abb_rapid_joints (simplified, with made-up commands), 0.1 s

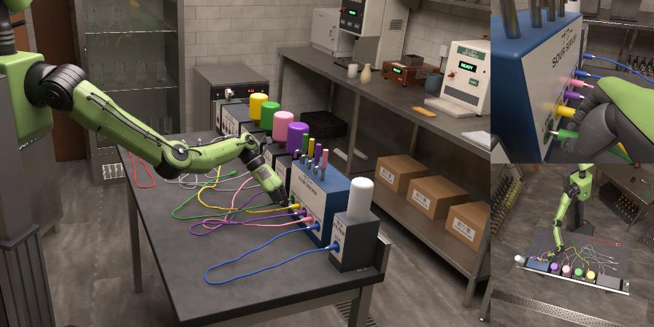R joints 18 49 61 -86 132, 406 -705 77, 30 -39 -87, -78 -63 1, 3, tips 15 34 125, 16 59 126, 6 45 63, -11 44 56. Torso joints 779. Base. Camera -938 -1011 845, 86 28 -42, 33 -94 4
MoveAbsJ [17.7,49.4,60.5,-85.6,131.8], v10, fine, tool0;
g_MoveTo 3.1;
Set_thumb [14.8,33.9,124.7];
Set_index [16.1,59.2,126.0];
Set_middle [6.3,44.8,62.9];
Set_ring [-10.7,43.6,55.7];
Set_torso [778.7];
Set_base [0.0,0.0,0.0];

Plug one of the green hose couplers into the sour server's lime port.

MoveAbsJ [19.1,49.4,58.7,-84.6,131.2], v80, fine, tool0;
g_MoveTo 0.0;
Set_thumb [15.0,44.5,121.5];
Set_index [17.6,48.0,122.6];
Set_middle [6.2,44.9,62.9];
Set_ring [-10.7,43.7,55.7];
